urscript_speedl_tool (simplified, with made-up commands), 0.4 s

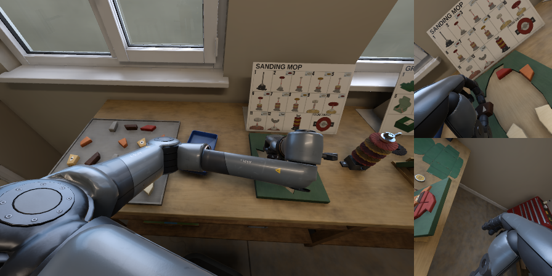R 707 159 108, -24 97 -4, 85 19 -49, 96, tips 17 -13 122, 29 106 123, 6 107 125, -18 107 121. L 241 485 338, 0 100 0, -3 0 -100, 9, tips 17 -28 108, 25 -62 110, 6 -45 64, -13 -42 57. Base. Head 22 48. Camera 1341, 0 74 67, 100 0 0

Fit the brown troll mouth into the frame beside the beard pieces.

right: speedl(in_tool([0.000, 0.000, 0.000, 0.00, 0.00, 0.00]), a=5)
right: rq_move(0)
right: set_thumb([0.000, 0.000, 0.000])
right: set_index([0.000, 0.000, 0.000])
right: set_middle([0.000, 0.000, 0.000])
right: set_ring([0.000, 0.000, 0.000])
left: speedl(in_tool([0.129, 0.061, 0.076, 0.00, 0.00, -0.12]), a=5)
left: rq_move(255)
left: set_thumb([0.000, 0.000, 0.000])
left: set_index([0.000, 0.000, 0.000])
left: set_middle([0.000, 0.000, 0.000])
left: set_ring([0.000, 0.000, 0.000])
set_base([0.000, 0.000, 0.000])
set_head([0.00, 0.00])
